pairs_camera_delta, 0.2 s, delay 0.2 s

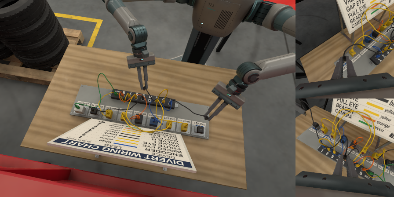R -19 -64 850, 9 83 54, -98 18 -11, 13. L 291 86 781, -40 72 57, -74 -62 25, 13. Base. Camera 1773, 2 -40 -92

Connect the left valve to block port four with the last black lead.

R: position x=+31 y=+42 z=+44 rotation rx=-10.7 ry=+3.2 rz=+0.9 grip=-13 | L: position x=+2 y=+49 z=+33 rotation rx=-7.7 ry=-7.2 rz=+0.7 grip=-13 | base forward=+0 left=+0 turn_left=+0.0
